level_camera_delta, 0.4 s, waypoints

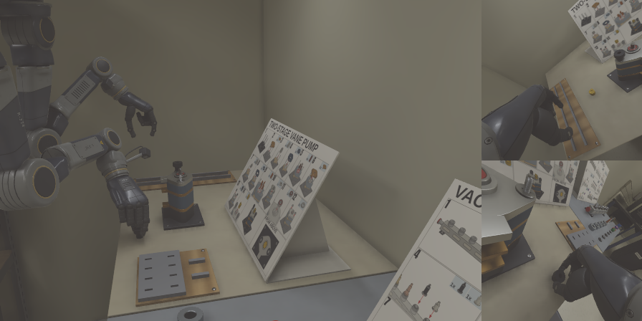R -271 433 913, 0 100 0, 69 0 -73, 11, tips 15 29 124, 16 66 125, 7 44 69, -10 40 61, -21 40 55. L -329 255 1263, 1 100 0, -97 1 -23, 28, tips 15 -17 124, 15 -76 125, 7 -43 74, -10 -40 66, -21 -39 60. Base. Camera 1308, -1 27 96, 100 2 0

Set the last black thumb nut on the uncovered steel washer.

R500484500500500500489t501512497i501488497m500500496r500500497l500501498 L500500500500500500501t500500500i500500500m500499499r500500499l500500500 B500500500
